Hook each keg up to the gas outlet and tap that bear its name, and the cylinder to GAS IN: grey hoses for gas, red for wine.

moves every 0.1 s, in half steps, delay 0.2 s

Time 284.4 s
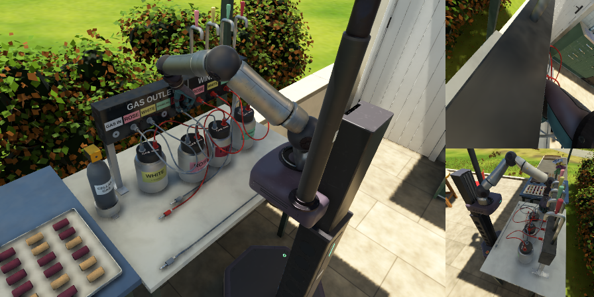C539 R466675532480598491578521559010t514536623i524562625m506560625r490543556l478542551e508587452

Rt501492501i500504500m500506500r500498508l501498507
Rt500492501m500506501r500499505
Rt500496501m500503501r500501503
Rt500499500m500500501l500500501
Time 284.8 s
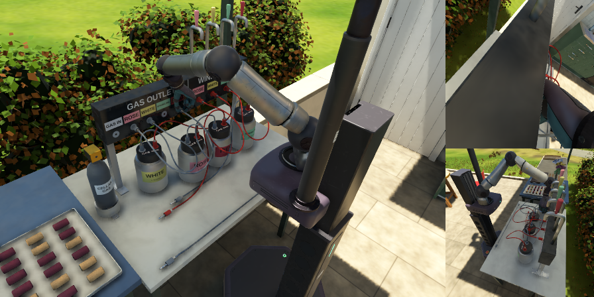C539 R466675531480598491578521559021t515529624i524565625m506565625r490540564l479539558e508587452

R506496500t500505499i500498499m500498499r500500501
R510488498t501510498i499496499m500496498r500500499l500501499
R518476494t500503499i500499500m500498499r500499500l501500500
R526464488t501506498i500497499m500496499r500500499l500500499
R532452474500498500500t501508498i500496499m500495499r500500497l500500497
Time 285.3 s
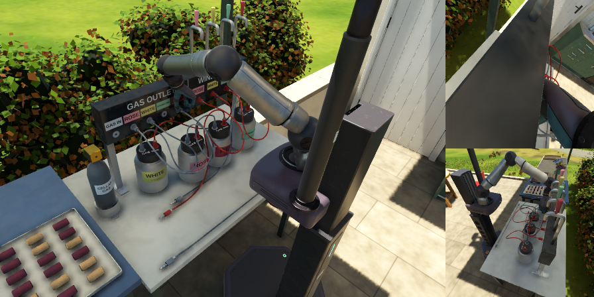C539 R467674531480598491578521559016t515533623i523564625m506564624r490540565l479539559e508586452

R540444454500494500500t501509498l501500497
R536436428502488500500t499493502i500503501m500503501r500500502l500500502
R524428408502482498500r500500502l500500502
R508426392502478498500r500500502l500500502
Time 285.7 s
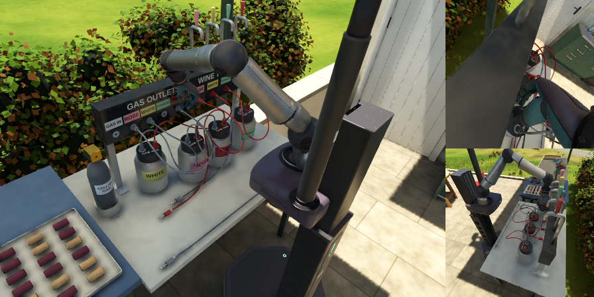C539 R471668528480598491577521560005t516540622i523560624m506560624r490540563l479539557e513581448

R494426384502476498500r500500501l500500501
R482430380502476498500
R474434378502476496500
R468440376502476496500
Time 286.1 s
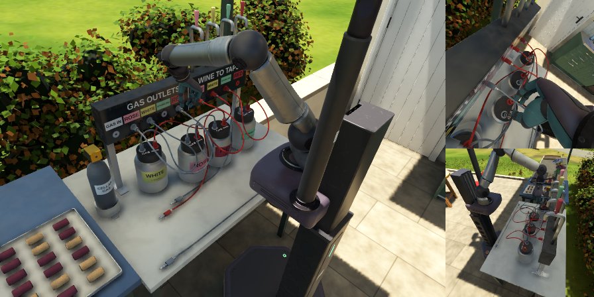C539 R473656511482598490570520568020t515530624i524565625m506564625r490540565l479539559e524571437

R464448374502476498500
R462456370502474498500
R462464368502472498500
R464476366502472498500
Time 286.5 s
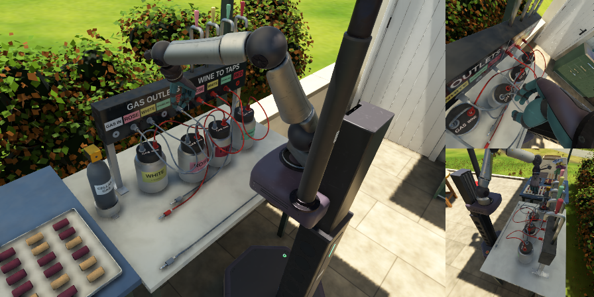C539 R467646491485598490561517578020t515529624i524565625m506564625r490540566l478539560e534566428

R465490364502470498500
R469508364502468498500
R472526366502466498500
R478544372504466498500e506516450
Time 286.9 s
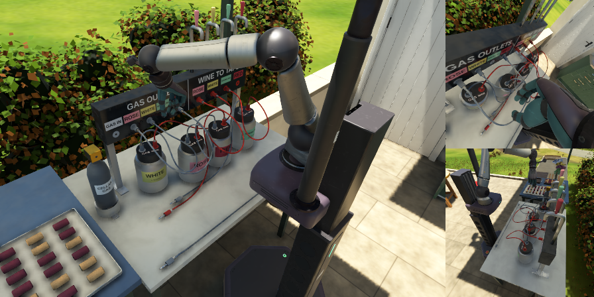C539 R461641469488599489548515587020t515529624i524565625m506564625r490540566l478539560e538565422

R486562378504466500500
R494580386504464500500
R500594394504464500500
R506602406504464500500
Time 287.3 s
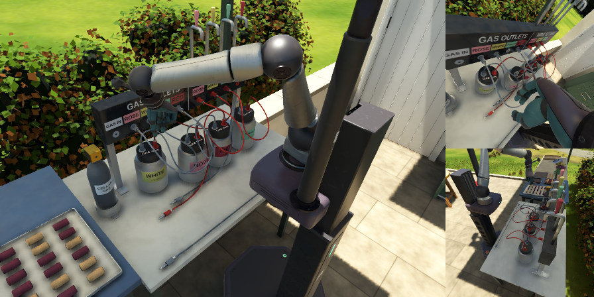C539 R456647447491599489530513594020t515529624i524565625m506564625r490540566l478539560e539567415

R510610416504466500500
R516616426504466500500
R518622434502466500500
R522628444502466500500
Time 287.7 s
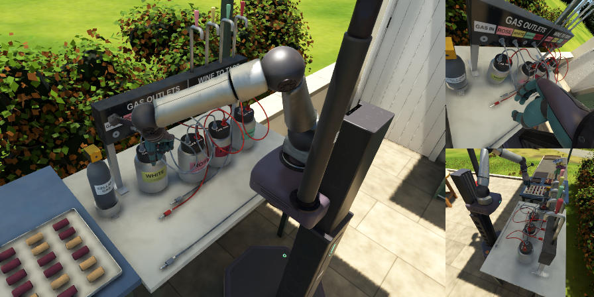C539 R456664431494599490510510599020t515529624i524565625m506564625r490540566l478539560e539571407

R526630454504466500500
R530634464504464502500
R532634476504462502500
R534634492504460502500
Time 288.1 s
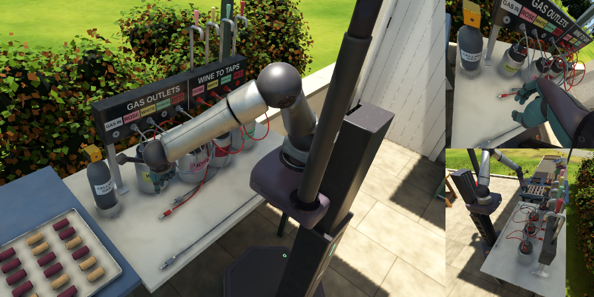C539 R460688420496600492489508599020t515529624i524565625m506564625r490540566l478539560e537580397

R534634510504458502500
R534630530504458502500
R532624550504456502500
R526612572504456504500
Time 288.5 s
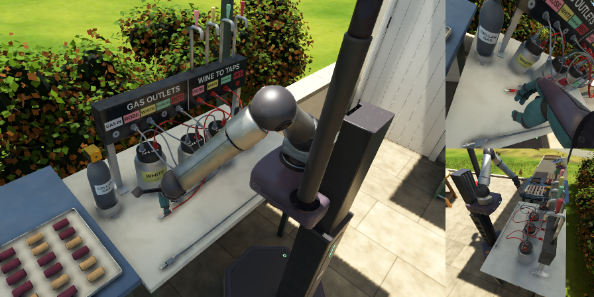C539 R464708418497600493469505595020t515529624i524565625m506564625r490540566l478539560e534587390

R514598592504456504500
R496584606504460504500
R478568612504464504500
R462554606502472504500
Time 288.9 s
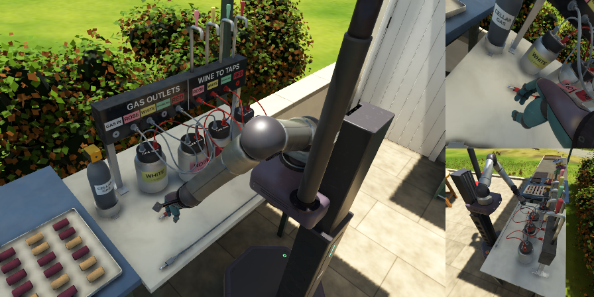C539 R468727428497600495446503584020t515529624i524565625m506564625r490540566l478539560e529602383

R454538592502480502500
R458524568
R474512540
R488504518500498502500
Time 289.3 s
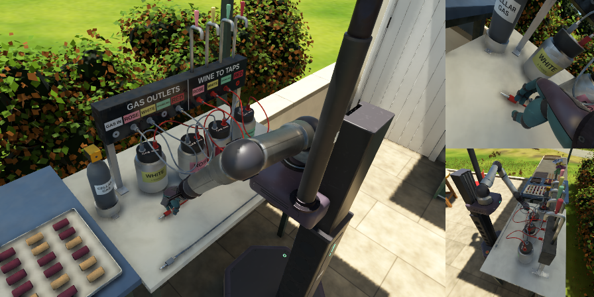C539 R463737446497600496432501574020t515529624i524565625m506564625r490540566l478539560e519618385

hold
hold
hold
R502512498
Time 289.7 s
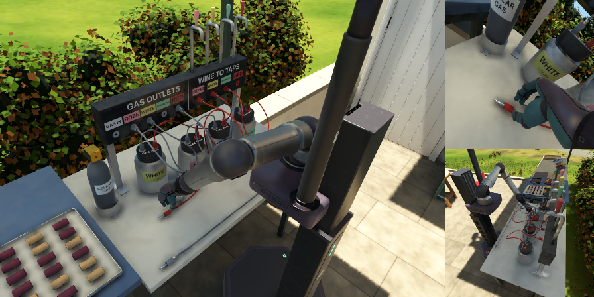C539 R459739451496600496430500572020t515529624i524565625m506564625r490540566l478539560e514620388

R504524498500498500500
R504534498
R504536500
R502530500
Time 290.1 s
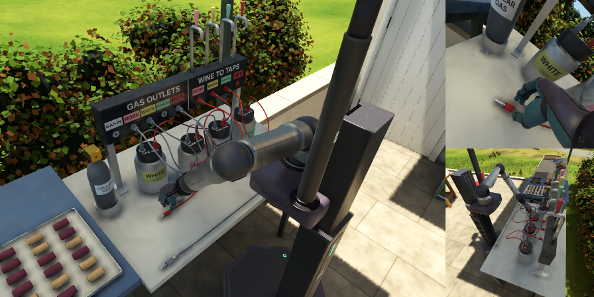C539 R459741450496600496430500572020t515529624i524565625m506564625r490540566l478539560e514622387

R502524502
R502516500
R502512500
hold
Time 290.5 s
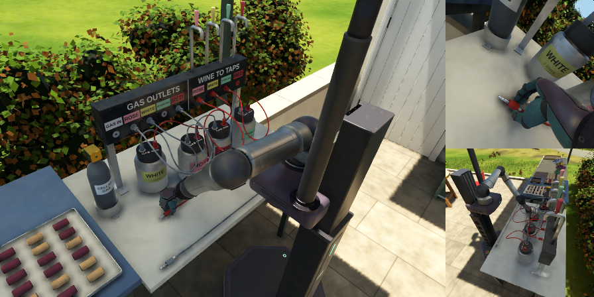C539 R460747450496600496430500571020t515529624i524565625m506564625r490540566l478539560e514629386

hold
hold
Rt500505500i500496500m500496500
hold
Ri500496500
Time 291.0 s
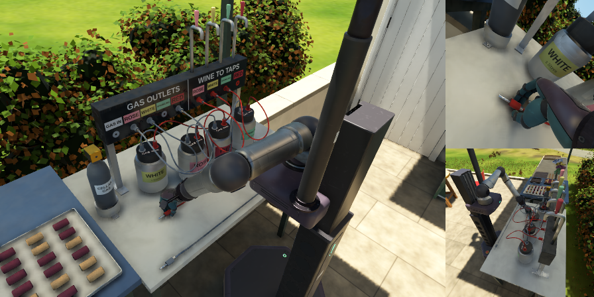C539 R460748450496600496430500571020t515529624i524565625m506564625r490540566l478539560e514629386

Rt500506500i500496501m500496501
Rt500501499i500501500
Rt501503499i500499499m500501500
Rt501510497i499496498m500498498r500500499l501500499
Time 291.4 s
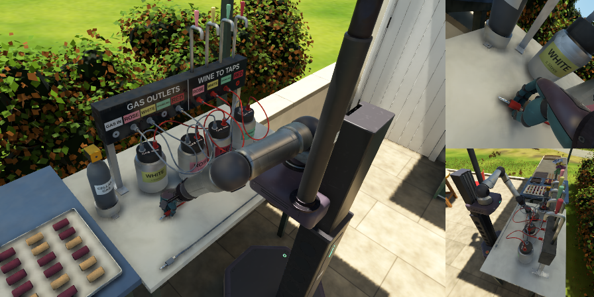C539 R460747450496600496430500571015t514531625i524561626m506560625r490540566l478539560e514629386

Rt502518495i499492498m500495497r500500497l501500497
Rt502522492i498490497m500492496
Rt502520493r500500497l501500497
Ri498489496m499492496r500500497l501500497
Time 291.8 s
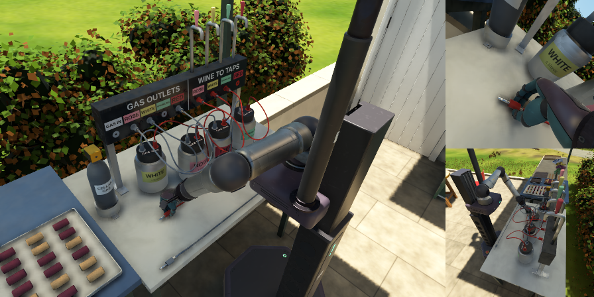C539 R460748450496600496430500571012t515533624i524561625m506559625r490540565l479539559e514629386

hold
Rr500500497l500500498
Rm500492497r500500497l500500498
hold
